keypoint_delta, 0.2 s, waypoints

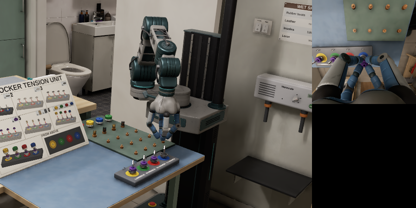R 77 611 1530, 0 100 1, 99 0 12, 16, tips 0 -17 157, 18 0 157, 0 18 157, -17 0 158. Base. Camera 722, 3 31 95, 100 -9 0

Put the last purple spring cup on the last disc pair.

R512512490515500499485500496t500504498i492500497m500493497r509500496 B500500500
